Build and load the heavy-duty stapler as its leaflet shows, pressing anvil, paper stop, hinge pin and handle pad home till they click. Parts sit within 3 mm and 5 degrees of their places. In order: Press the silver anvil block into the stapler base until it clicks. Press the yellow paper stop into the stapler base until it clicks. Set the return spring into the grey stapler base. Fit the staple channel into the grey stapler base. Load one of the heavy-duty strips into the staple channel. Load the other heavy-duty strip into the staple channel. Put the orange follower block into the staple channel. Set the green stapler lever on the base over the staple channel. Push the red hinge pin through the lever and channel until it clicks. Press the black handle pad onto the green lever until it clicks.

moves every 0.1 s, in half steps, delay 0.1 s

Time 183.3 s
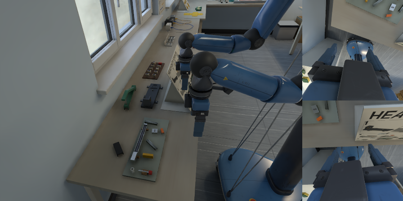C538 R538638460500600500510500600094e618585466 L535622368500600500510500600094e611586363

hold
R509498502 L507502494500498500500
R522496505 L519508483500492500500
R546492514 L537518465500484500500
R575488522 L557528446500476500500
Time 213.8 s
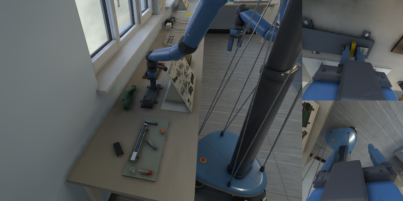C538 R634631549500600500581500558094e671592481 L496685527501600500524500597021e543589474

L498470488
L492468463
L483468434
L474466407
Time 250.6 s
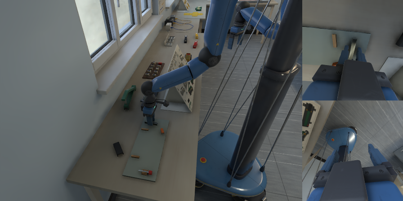C538 R634627549500600500581500558094e671588481 L491688441500600500532500595027e563594446

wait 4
L500500500500500500496
hold
hold
L500484502500502500500
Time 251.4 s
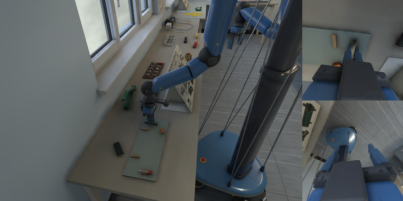C538 R634627549500600500581500558094e671588481 L491688441500600500532500595012e562594446

L500466510500506500500
L500452536500522500500
L501442565500540500500
L502434583500552500500
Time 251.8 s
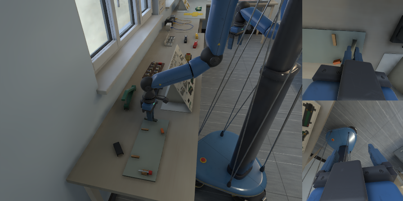C538 R634627549500600500581500558094e671588481 L491680446500600500543500590012e567594446

L500428595502560498500
L500434604502566498500
L499444610502568500500
L500468616502572500500
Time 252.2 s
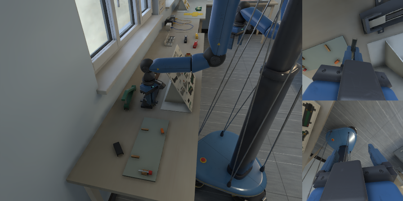C538 R635627549500600500581500558094e671588481 L491665467500600500579501561012e567594447

L500492620502576498500
L500516618500574498500
L499532612502570500500
L500536595502560500500
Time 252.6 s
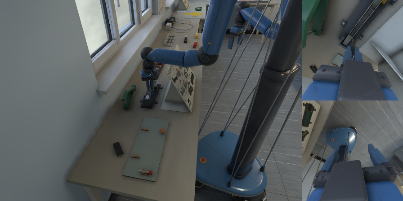C538 R634627549500600500581500558094e671588481 L491665493500600499600500510012e557593453

L501530577502548500500
L501526551502532500500
L499524529502520500500
L500516514
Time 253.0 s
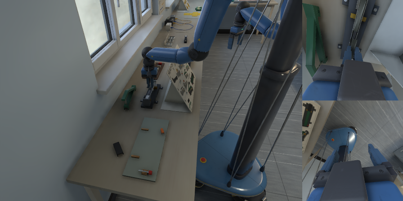C538 R634627549500600500581500558094e671588481 L492672508500600500598500478012e551591460

L501508504
L500504500
hold
hold
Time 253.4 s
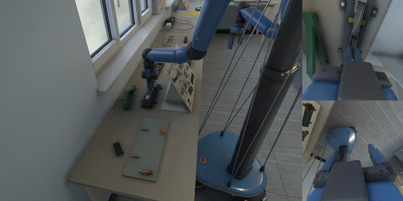C538 R634627549500600500581500558094e671588481 L492674509500600500597500476012e551591460

hold
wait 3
L498508500
L498514502
L498516502
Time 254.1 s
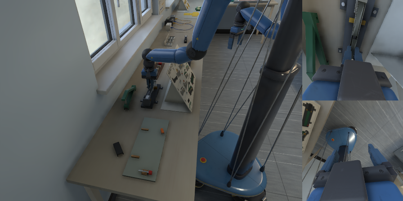C538 R634627549500600500581500558094e671588481 L491675509500600500597500476012e550591461

L500514500
L500510500
L500508500
L500508502
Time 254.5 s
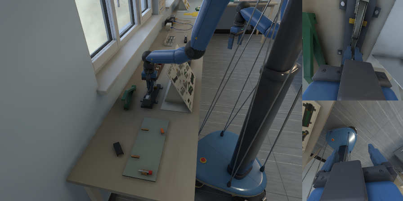C538 R634627549500600500581500558094e671588481 L491678509501600500597500476012e549591462

hold
hold
hold
L500500500
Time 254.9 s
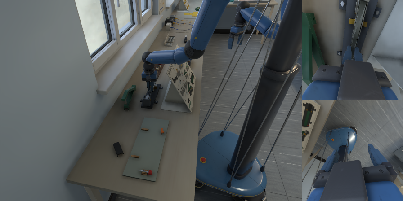C538 R634627549500600500581500558094e671588481 L491679509500600500597500476012e549590462

hold
hold
L500500500500500500510
L500500500500500500509
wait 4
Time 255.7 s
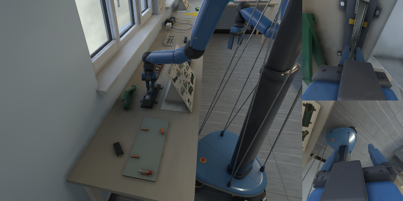C538 R634627549500600500581500558094e671588481 L491679509500600500597500476021e549590462

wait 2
L502484498
L500470490
L498466466500496500500
L497466436500492500500
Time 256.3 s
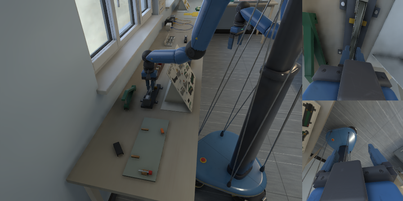C538 R634627549500600500581500558094e671588481 L491674508500600500597500476021e552592459

L495460412500488500500
L496456395498486500506
L497456387498486500500
L501462386498486500500
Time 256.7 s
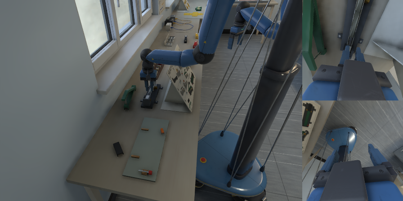C538 R634627549500600500581500558094e671588481 L490665487500600500599500485021e561594450

L507476385498486500500
L514492382498484500500
L522508382500484500500
L529524385498486500500
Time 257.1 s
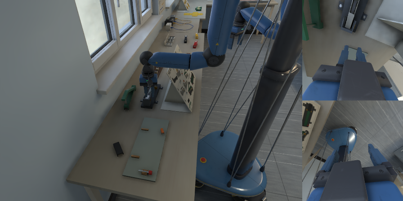C538 R634627549500600500581500558094e671588481 L492661462500600501600500497027e571594446

L534538391498486500500
L539548396498486500500
L538550402498486500500
L537552410498488500500
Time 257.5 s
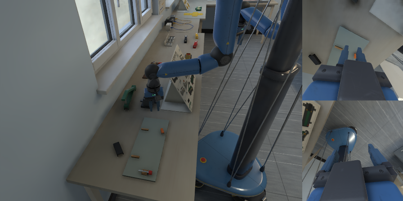C538 R634627549500600500581500558094e671588481 L499670438500600501600500508027e577594448

L530548428498490500500
L523542445498492498500
L512536465
L506530485498498500500
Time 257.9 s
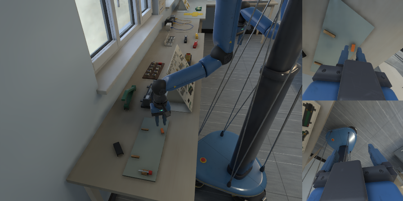C538 R634627549500600500581500558094e671588481 L505680424500600501599500515027e576594449

L503520495
L502510500
L500502500
hold
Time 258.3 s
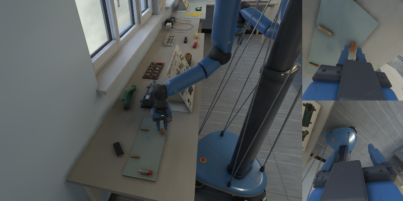C538 R634627549500600500581500558094e671588481 L506683423500600500599500515027e575594449

hold
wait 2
L500510500
L502518500
L502518500
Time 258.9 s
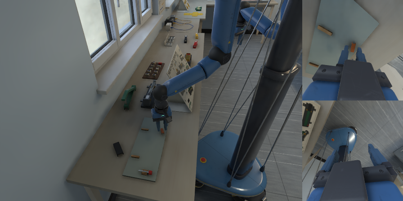C538 R634627549500600500581500558094e671588481 L506685423500600500599500515027e574594448

L500514500
L500508500
hold
L500500500
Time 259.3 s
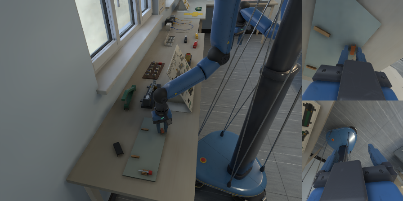C538 R634627549500600500581500558094e671588481 L506687423500600500599500515027e573594448

L500500500500500500481
hold
hold
hold
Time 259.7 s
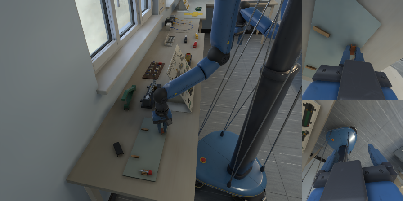C538 R634627549500600500581500558094e671588481 L506688423500600500599500515012e573594448

hold
hold
L500498500500500500495
hold
L500500500500500500504
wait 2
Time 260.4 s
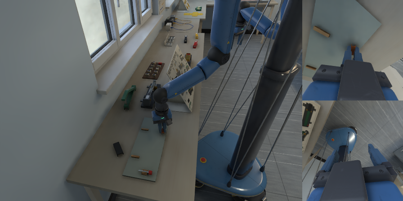C538 R634627549500600500581500558094e671588481 L506688423500600500599500515012e573594448

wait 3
L500486502
L497472509
L492468534500506500500
L486468561500510500500
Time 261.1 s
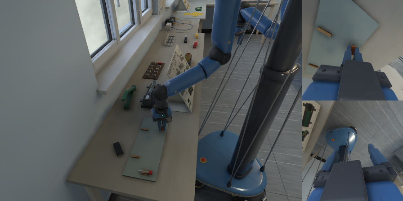C538 R634627549500600500581500558094e671588481 L505683426500600500599500513012e576594449

L480464585500512500500
L474460598502516500500
L474460606502518500500
L474462608502516500500
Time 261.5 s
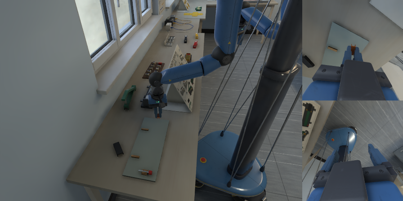C538 R634627549500600500581500558094e671588481 L500674447500600499600500502012e577594446

L472466610502516500500
L472472610502518500500
L471478613502518500500
L471484613502516500500
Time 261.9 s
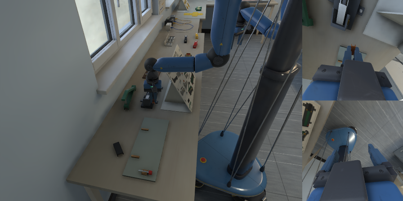C538 R634627549500600500581500558094e671588481 L494668471499600499599501489012e569594446

L472488608502516498500
L475494600502516498500
L479508579502512500500
L485522555502508502500
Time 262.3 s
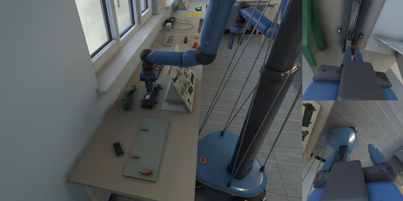C538 R634627549500600500581500558094e671588481 L489667492500600499598500478012e557593453

L493526530
L498524511500502500500
L498516502
L500508500
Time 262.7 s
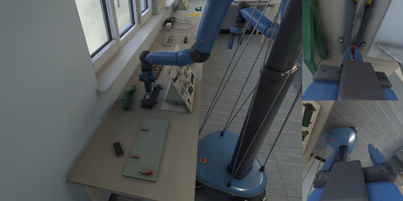C538 R634627549500600500581500558094e671588481 L488673496500600500597500476012e553592456

hold
hold
L500500500
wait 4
L500506500
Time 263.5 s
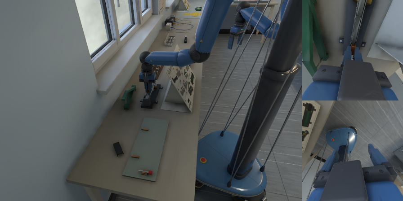C538 R634627549500600500581500558094e671588481 L488673496500600500597500476012e553592456

L500512500
L498510498
L498506498
L500506498
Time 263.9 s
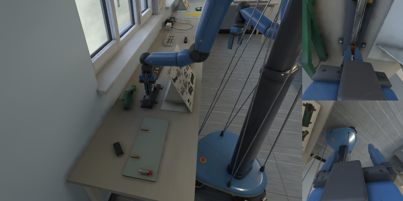C538 R634627549500600500581500558094e671588481 L488675496500600500597500476012e553592456

L500508498
L500510500
L500510500
L500510502
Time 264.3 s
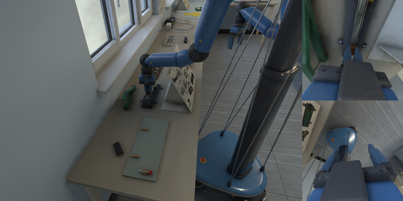C538 R634627549500600500581500558094e671588481 L488677496500600499597500476012e552592456

L500508502
hold
hold
hold
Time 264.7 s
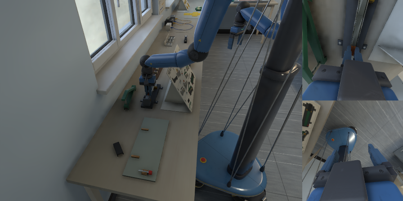C538 R634627549500600500581500558094e671588481 L488679496500600500597500476012e552592457

L500500500500500500510
L500500500500500500509
hold
hold
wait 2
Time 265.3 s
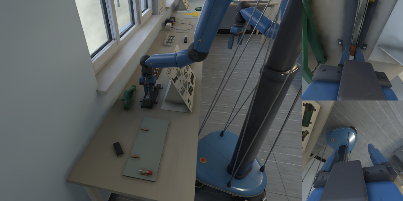C538 R634627549500600500581500558094e671588481 L488679496500600500597500476021e552592457

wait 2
L498486500
L494472501
L474464504500498500500
L450462507500496500515
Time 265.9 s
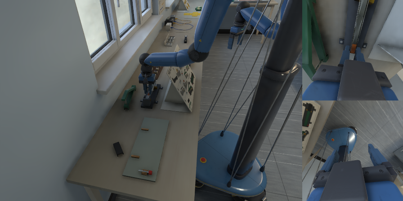C538 R635627549500600500581500558094e671588481 L486674497500600500597500477021e551592457

L425456511500494500500
L411456515500492500500
L411462515500492500500
L421470514500492500500
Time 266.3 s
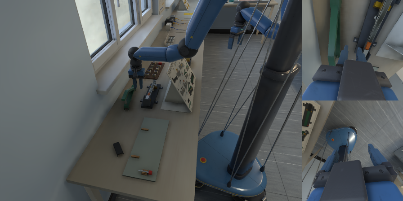C538 R634627549500600500581500558094e671588481 L468665500500600500598500482036e536586463

L435478511500494500500
L450484507500496500500
L470494505
L484502503500498502500
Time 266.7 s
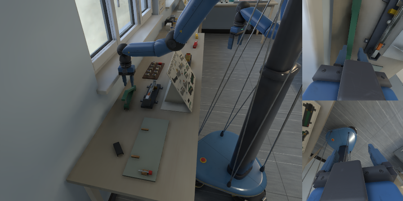C538 R634627549500600500581500558094e671588481 L456661502500600500599500485036e525580468

L494504501
hold
hold
hold
R500508500e500506500 L500508500e498506500
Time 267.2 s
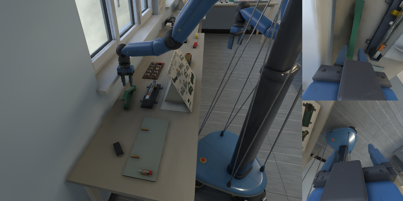C538 R634627549500600500581500558094e671588481 L456662502500600500599500486036e524580468

R500518500e500518500 L500518500e498516500
R500520500e500522500 L500520500e500522500
R500512500e500516500 L500512500e500516500
hold
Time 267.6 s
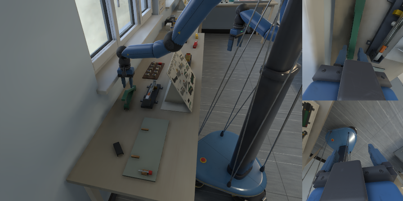C538 R634631549500600500581500558094e671592481 L456666502500600500599500486036e524583468

hold
L500510498
L499524496502502498500
L500532498
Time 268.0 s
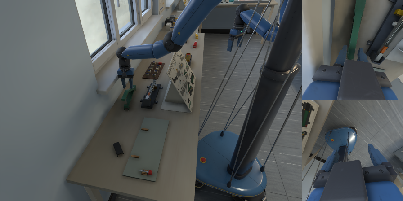C538 R635631549500600500581500558094e671592481 L456668502500600500599500485036e523582468

L500534500500500500500
L500528500
L500518500
L500508500
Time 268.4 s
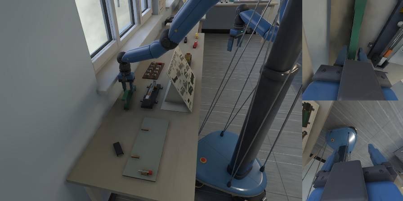C538 R634631549500600500581500558094e671592481 L455674502500600500599500485036e519579470

hold
hold
L500500500500500500473
hold
hold
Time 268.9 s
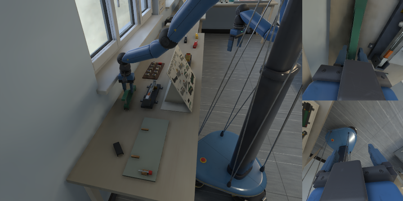C538 R634631549500600500581500558094e671592481 L455675502500600500599500485036e519579470

hold
hold
hold
hold
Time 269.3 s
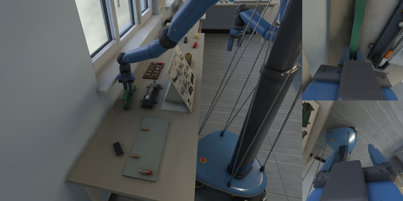C538 R634631549500600500581500558094e671592481 L455675502500600500599500485022e519579470

hold
L500482500
L500462498
L502430498500494502500
L509404494500486500500
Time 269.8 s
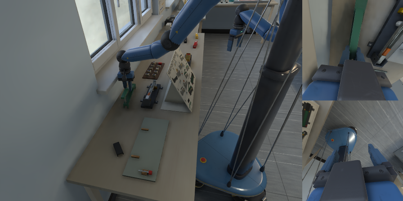C538 R634631549500600500581500558094e671592481 L455667501500600500599500487022e524583468

L524408488500464500500
L535428480500442500500
L542458474500430500500
L540482475500428498500
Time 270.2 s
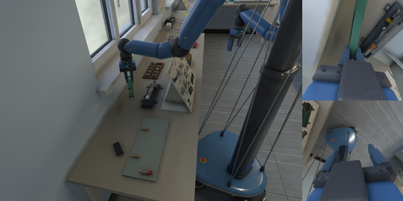C538 R634631549500600500581500558094e671592481 L462652497500600500597500526022e535590463

L542494474500428498500
L541492477500428500500
L541492481500428500500
L540492485500428498500
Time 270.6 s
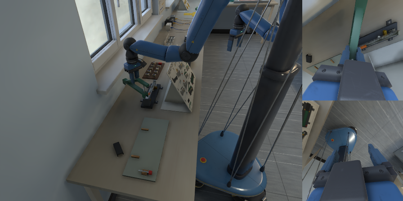C538 R634631549500600500581500558094e671592481 L471651492500600500568500573022e544593458

L539494491500428498500
L536496498500428500500
L533498504500428500500
L530498511500428498500
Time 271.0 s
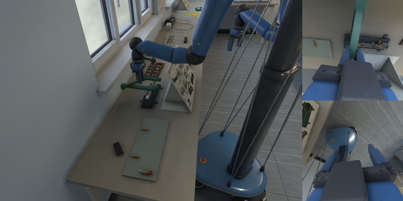C538 R634631549500600500581500558094e671592481 L479650491500600500518500598022e550595455

L528498520500428498500
L527498526500428500500
L525500530500428500500
L522500535502428500500
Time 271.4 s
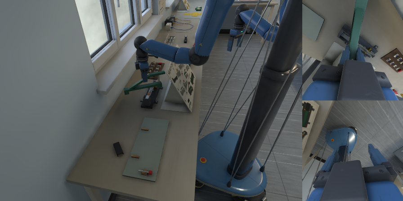C538 R634631549500600500581500558094e671592481 L485651497501600500463500593022e553596455

L521500541502428500500
L520502545500430500500
L518502544500430500500
L517500542500434500500
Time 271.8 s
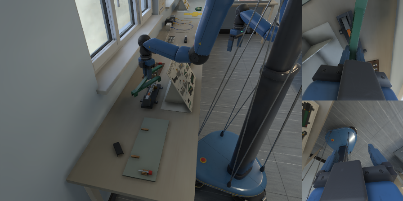C538 R634631549500600500581500558094e671592481 L489652506501600501420500560022e553596458

L516498536502444500500
L513500528502456500500
L509506519500470500500
L506510511500480500500
